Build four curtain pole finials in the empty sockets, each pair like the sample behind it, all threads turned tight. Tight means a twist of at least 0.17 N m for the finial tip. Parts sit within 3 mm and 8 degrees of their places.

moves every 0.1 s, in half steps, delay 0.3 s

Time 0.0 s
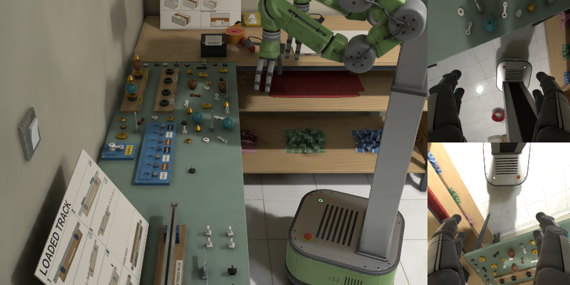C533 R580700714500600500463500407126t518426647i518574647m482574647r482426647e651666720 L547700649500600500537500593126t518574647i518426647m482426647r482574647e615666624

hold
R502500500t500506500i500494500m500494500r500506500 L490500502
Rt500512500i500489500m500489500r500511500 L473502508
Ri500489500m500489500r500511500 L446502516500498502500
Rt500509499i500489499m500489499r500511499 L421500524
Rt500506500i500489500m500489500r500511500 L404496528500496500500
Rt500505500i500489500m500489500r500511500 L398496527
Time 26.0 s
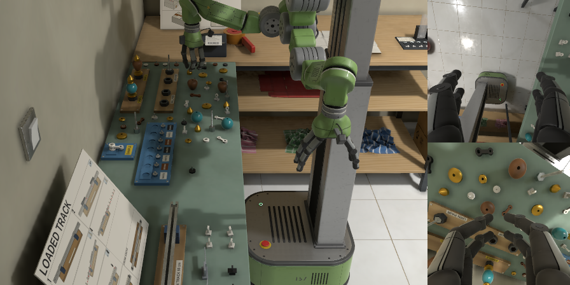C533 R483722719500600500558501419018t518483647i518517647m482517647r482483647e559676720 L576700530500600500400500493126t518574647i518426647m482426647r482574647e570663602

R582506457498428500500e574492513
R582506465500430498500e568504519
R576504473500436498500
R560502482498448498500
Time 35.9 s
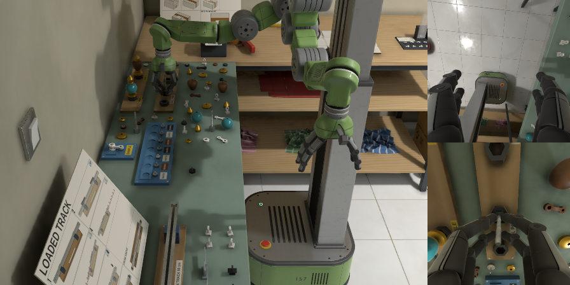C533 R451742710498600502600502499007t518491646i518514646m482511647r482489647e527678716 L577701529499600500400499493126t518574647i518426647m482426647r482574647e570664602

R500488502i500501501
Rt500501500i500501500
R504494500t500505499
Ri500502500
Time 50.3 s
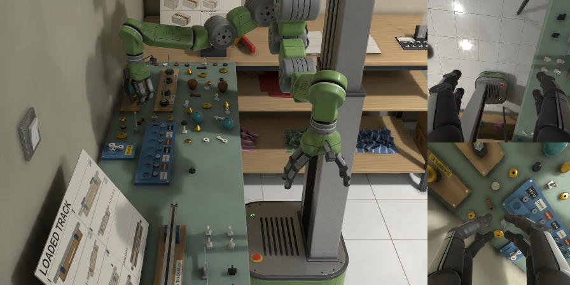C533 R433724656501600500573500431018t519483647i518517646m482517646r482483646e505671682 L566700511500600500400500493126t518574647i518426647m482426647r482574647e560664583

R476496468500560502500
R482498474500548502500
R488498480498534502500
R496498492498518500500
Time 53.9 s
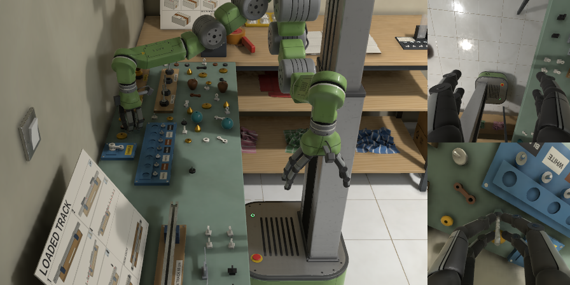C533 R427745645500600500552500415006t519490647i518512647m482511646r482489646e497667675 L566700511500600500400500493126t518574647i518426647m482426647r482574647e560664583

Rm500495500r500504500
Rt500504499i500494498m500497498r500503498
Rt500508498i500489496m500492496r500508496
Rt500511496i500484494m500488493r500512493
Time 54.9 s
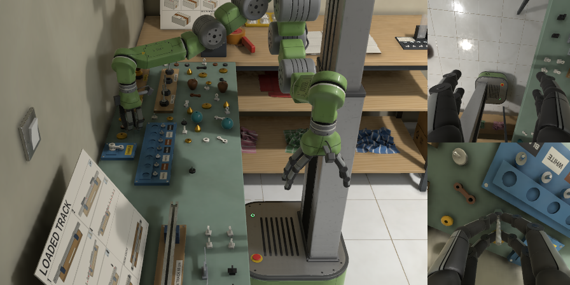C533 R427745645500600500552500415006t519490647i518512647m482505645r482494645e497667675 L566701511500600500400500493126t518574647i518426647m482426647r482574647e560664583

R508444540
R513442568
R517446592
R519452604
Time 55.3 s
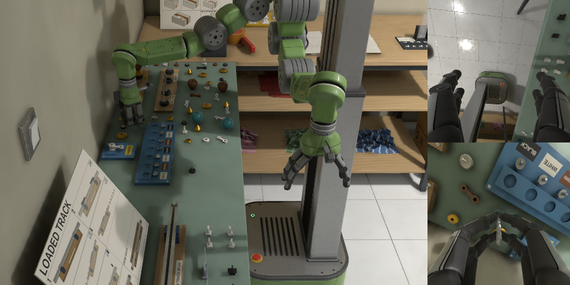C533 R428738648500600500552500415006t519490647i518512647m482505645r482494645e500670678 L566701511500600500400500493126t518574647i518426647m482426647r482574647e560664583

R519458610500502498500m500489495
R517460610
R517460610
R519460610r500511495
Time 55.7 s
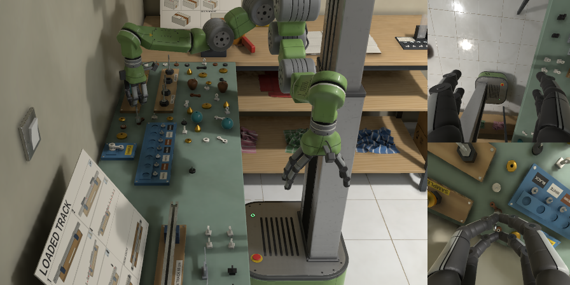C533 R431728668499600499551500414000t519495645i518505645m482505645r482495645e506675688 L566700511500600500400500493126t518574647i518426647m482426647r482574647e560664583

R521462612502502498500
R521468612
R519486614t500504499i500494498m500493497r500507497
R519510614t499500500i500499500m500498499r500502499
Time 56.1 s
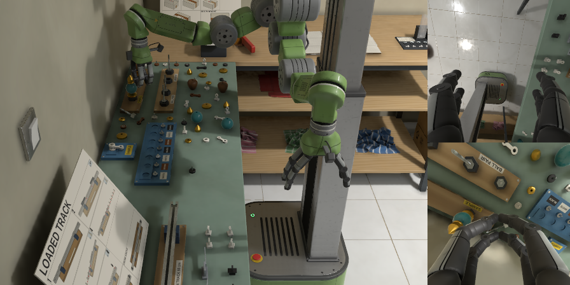C533 R435720691500600499551499414000t519494645i518505645m482505645r482494646e510675697 L566701511500600500400500493126t518574647i518426647m482426647r482574647e560664583

R519530612
R519542606500502500500t500501499
R517548600i500498499
R517546592502502500500
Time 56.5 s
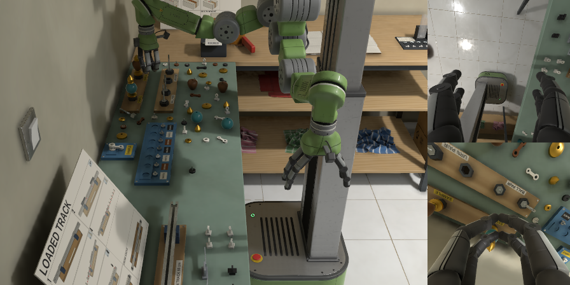C533 R439720714500600499550499414000t518493646i518506646m482506646r482493646e513676706 L566700511500600500400500493126t518574647i518426647m482426647r482574647e560664583

R513536572
R510526550
R506512526
R504504508
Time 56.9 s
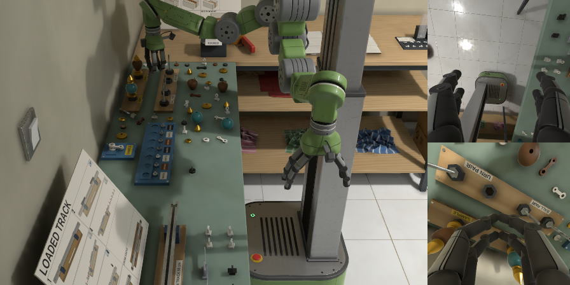C533 R442730732501600499549499413000t519493646i518506646m482506646r482493646e515679713 L566700511500600500400500493126t518574647i518426647m482426647r482574647e560664583

hold
hold
Ri500497499
Rt500502500
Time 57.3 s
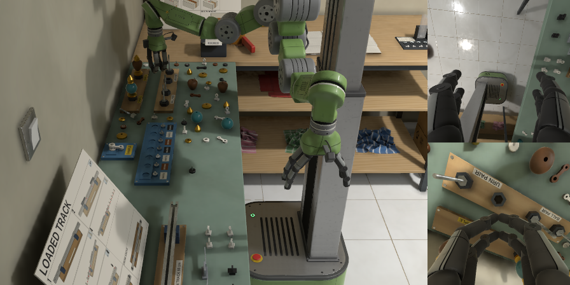C533 R443732736501600500549499413000t519493646i518506646m482506646r482493646e515680714 L566700511500600500400500493126t518574647i518426647m482426647r482574647e560664583

hold
R500498500
hold
Rt500503499
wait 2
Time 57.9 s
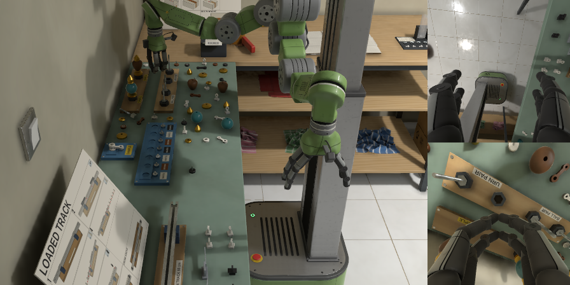C533 R442732735500600500549500413000t519493646i518507646m482506646r482493646e515679714 L566700511500600500400500493126t518574647i518426647m482426647r482574647e560664583

R502484500t500500499i500499499m500500499r500501499
R502466500t500489501i500510501m500511501r500490501
R502446500t500478501i500522501m500523501r500477501
R502434500t500475501i500525501m500526501r500474501 L502500500
R502438500
R502456500m500509500r500491500
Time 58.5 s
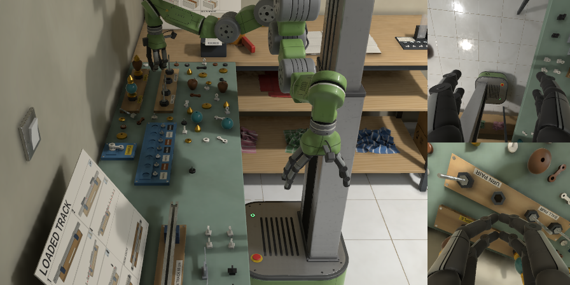C533 R442727735500600500549500413006t519488646i518510646m482511646r482490646e515677714 L566700511500600500400500493126t518574647i518426647m482426647r482574647e560664583

R502476500m500503500
hold
hold
hold
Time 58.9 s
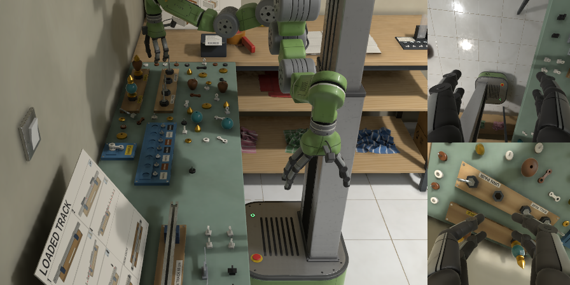C533 R442716735500600500549500413049t519467647i518532647m482533647r482467647e514673714 L566701511500600500400500493126t518574647i518426647m482426647r482574647e560664583

Ri500501500r500499500
Rt500494501i500506501m500506501r500494501
Rt500481503i500519503m500520503r500481503
Rt500468502i500532502m500533502r500468502
Rt500469499i500535498m500535498r500465498
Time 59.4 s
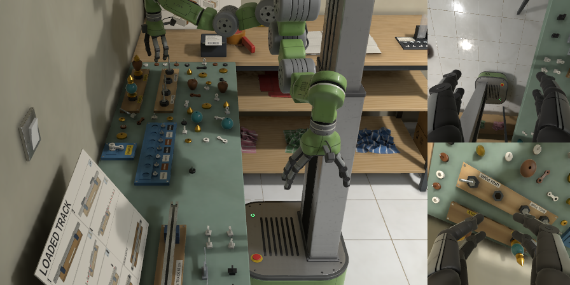C533 R442716735500600500549500413050t519467647i518533647m482533647r482467647e514673714 L566700511500600500400500493126t518574647i518426647m482426647r482574647e560664583

Rt500477497
Rt500488497m500512497
Ri500505499
hold
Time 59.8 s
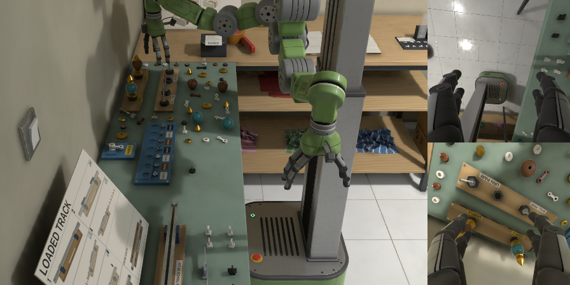C533 R442716735500600500549500413122t519431648i518569648m482569648r482431648e514673714 L566700511500600500400500493126t518574647i518426647m482426647r482574647e560664583

hold
R498496490500488500500t500504500i500497500m500497500r500503500
R494492476502476498500t500510500i500491500m500491500r500509500
R492492468504468496500t500512500i500488500m500488500r500512500
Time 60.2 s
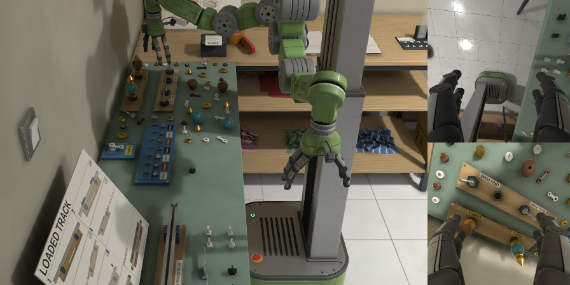C533 R442716735500600500549500413126t519425647i518574647m482574646r482427646e514673714 L566700511500600500400500493126t518574647i518426647m482426647r482574647e560664583

R492496466504466496500t500510500i500489500m500489500r500512500
R490498464502464496500t500508500i500489500m500489500r500511500
R490498464502464496500t500506500i500489500m500489500r500512500
R490498464504464496500t500505500i500489500m500489500r500512500
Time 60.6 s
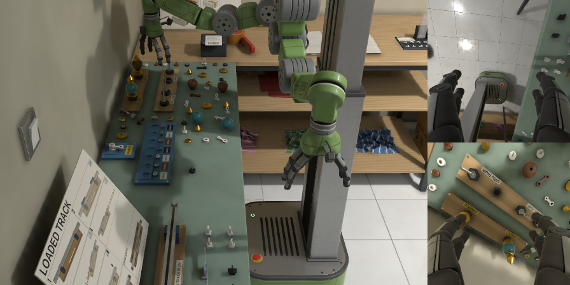C533 R441715729503600502566500425109t519438647i518562647m482562647r482439647e512671712 L566700511500600500400500493126t518574647i518426647m482426647r482574647e560664583

R490498464504464498500t500505500i500489500m500489500r500512500
R490498464504466498500t500507499i500489497m500489496r500512494
R490498464504466498500t500508500i500489493m500488492r500512490
R490498464504466498500t500509500i500488488m500488487r500512485
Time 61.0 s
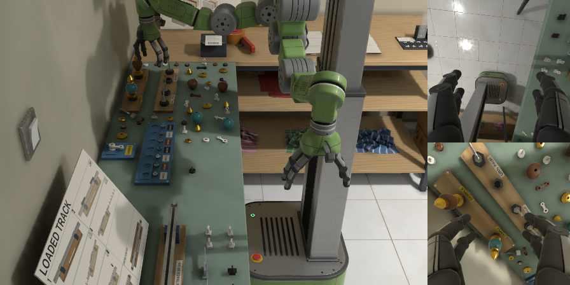C533 R438715722504600506583499445089t519445647i518550647m482550647r482452647e510669708 L566700511500600500400500493126t518574647i518426647m482426647r482574647e560664583

R490498464504466498500t500509496i500488486m500488487r500511488
R490498462504466500500t500509493i500489490m500489491r500510493
R490498460506464500500t500509490i500490495m500491496r500503498
R490498462506464500500t500511487i500498498m500498498r500504499
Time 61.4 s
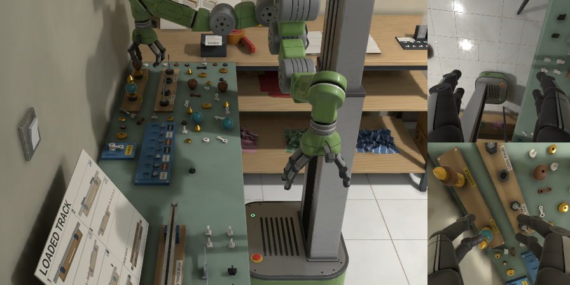C533 R436714714504599510594499467063t519455646i518534636m482534635r482468633e508668704 L566701511500600500400500493126t518574647i518426647m482426647r482574647e560664583

R490498462504466500500t500511491i500496500m500497500r500503500
R490498460504466500500t500509494i500498500m500498500
R490498460504464500500t500507498
R490498462506464500500t500496503i500496499m500496499r500504499e498492480
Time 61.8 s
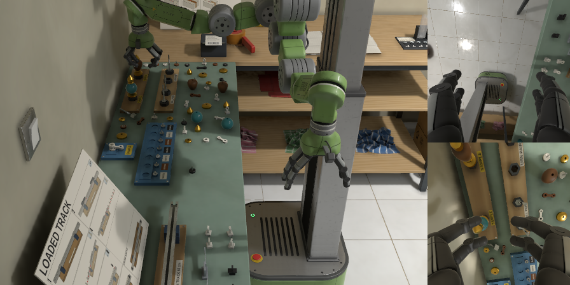C533 R433714706501599515600500492042t519469633i518527631m482527630r482474630e508667699 L566701511500600500400500493126t518574647i518426647m482426647r482574647e560664583

R490498460506464502500t500494501i500499500m500499500r500501500e498492480
R490498460504464502500t500500499
R490498460504466502500t500505497i500499500m500499500r500501500
R490498460504466502500t500508497i500496498m500495498r500504498
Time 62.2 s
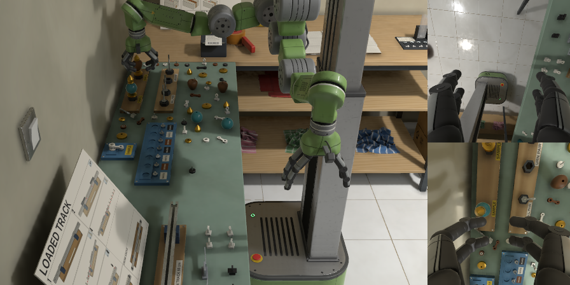C533 R430714697497598519598499519038t519470633i518523630m482523630r482477630e508665695 L566701511500600500400500493126t518574647i518426647m482426647r482574647e560664583

R490498460504464502500t500500499i500501500m500501500r500499500
R492498460504466504500t500501500i500501500m500501500r500499500
R490498460504466504500t500500501i500503501m500503501r500497501
R492498460504466504500
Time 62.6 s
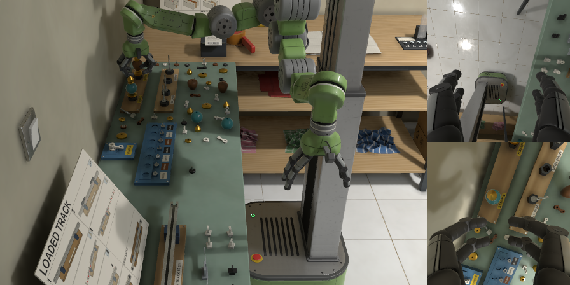C533 R428714688491597521590499543030t519475630i518522630m482521630r482479629e508665691 L566701511500600500400500493126t518574647i518426647m482426647r482574647e560664583

R492500460504464504500
R492514458502464504500
R492532462502468504500
R494556472502478502500
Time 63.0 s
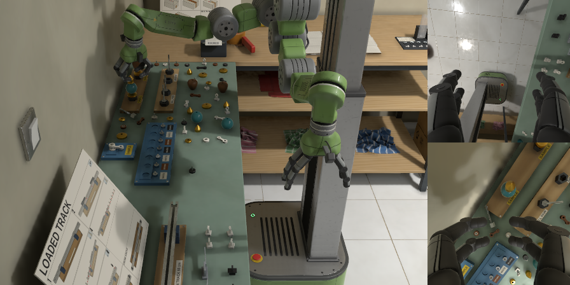C533 R425714679483596521577499564033t519475631i518524631m482524630r482476630e509666687 L566701511500600500400500493126t518574647i518426647m482426647r482574647e560664583

R498578486500486502500
R500582496
R502572500
R502552502
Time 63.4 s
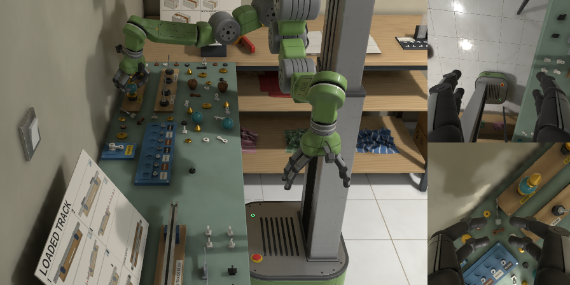C533 R424725673479596519564499577033t519475631i518524631m482524630r482476630e510670685 L566701511500600500400500493126t518574647i518426647m482426647r482574647e560664583

R504536502
R502516502
hold
hold
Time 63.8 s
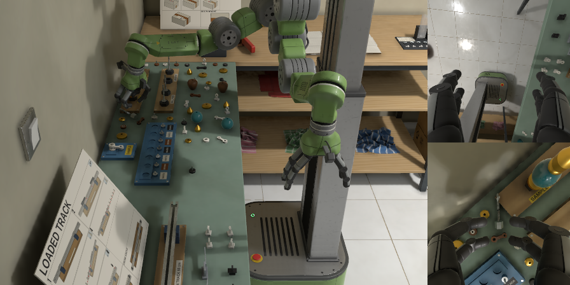C533 R423737673478596518564500577033t519475631i518524631m482524630r482476630e510674686 L566701511500600500400500493126t518574647i518426647m482426647r482574647e560664583

R502500502
R500502502
R498518506500498500500
R494536510
R492546512500498500500
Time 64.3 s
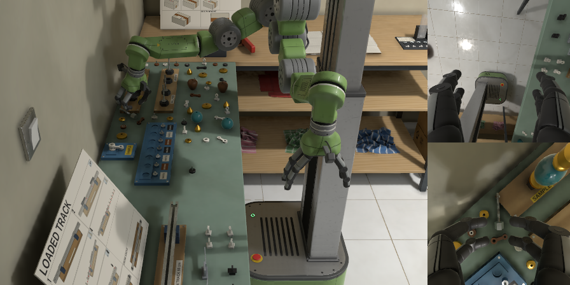C533 R424738673478596518564500577033t519475631i518524631m482524630r482476630e510674686 L566701511500600500400500493126t518574647i518426647m482426647r482574647e560664583

R490540510
R494534510
R496524508
R498518506
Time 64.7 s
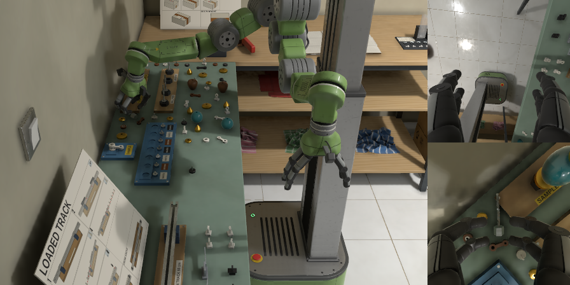C533 R422745674478596518563499578033t519475631i518524631m482524630r482476630e508675686 L566701511500600500400500493126t518574647i518426647m482426647r482574647e560664583

R498512504
hold
hold
hold
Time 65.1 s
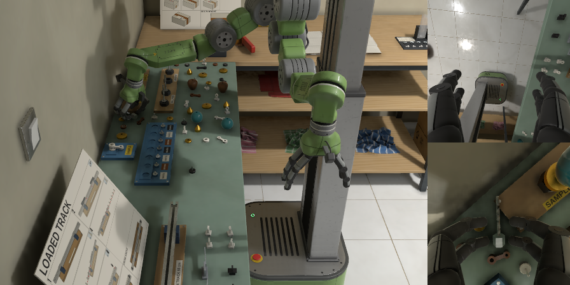C533 R421751675478596518563500578033t519475631i518524631m482524630r482476630e507675686 L566701511500600500400500493126t518574647i518426647m482426647r482574647e560664583

Rt500507500i500494500m500495500r500505500
Ri500489500m500489500r500511500
Rm500490500
R502500502i500495500m500495500r500505500
Rt500501500i500497500m500500499r500499500
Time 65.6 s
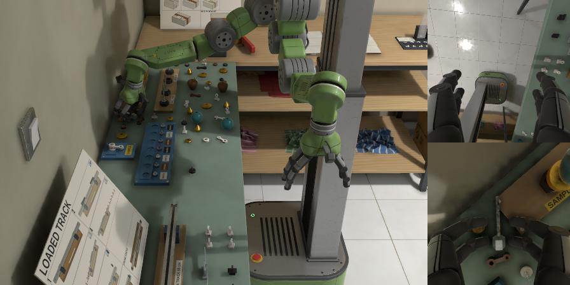C533 R420751675478596518563500578031t519476631i518524631m482523630r482476630e507675686 L566701511500600500400500493126t518574647i518426647m482426647r482574647e560664583

Rt500502500m500500499
Rt500503500
Rt500500499i500499499m500498499r500502499
Rt500501499i500496498m500495498r500506498
Rt500502497i500493496m500492496r500509496
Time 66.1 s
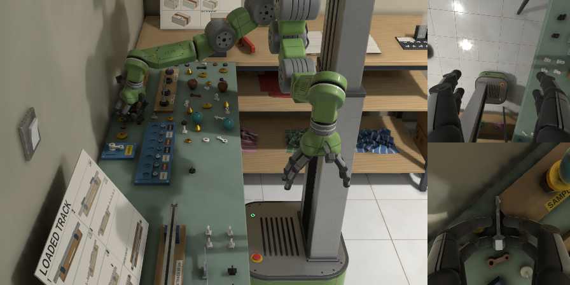C533 R420751676478596518563500578015t519483631i518514631m482518631r482481631e507675686 L566701511500600500400500493126t518574647i518426647m482426647r482574647e560664583

Rt500504498i500493496m500491496r500510495
hold
Ri500498499r500508496
hold
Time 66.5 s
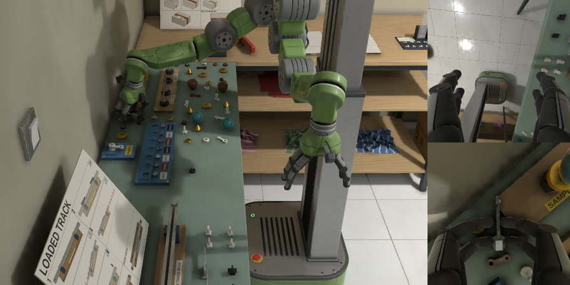C533 R420751676478596518563500578006t519486628i518508627m482517630r482483630e507675686 L566701511500600500400500493126t518574647i518426647m482426647r482574647e560664583

hold
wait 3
R502484500
R502468500
R506446498502498502500
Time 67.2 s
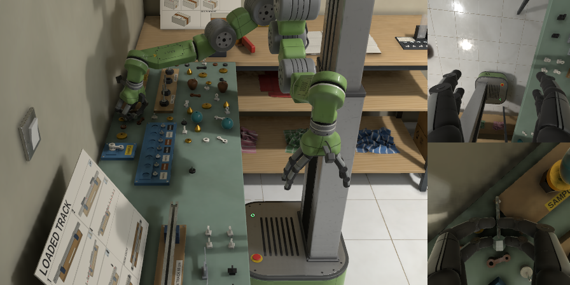C533 R420751676478596518563500578002t519488628i518506626m482517630r482484630e507675686 L566701511500600500400500493126t518574647i518426647m482426647r482574647e560664583

R514434492504498504500
R534438474508492512500
R554454457514486518500
R571474445518484522500
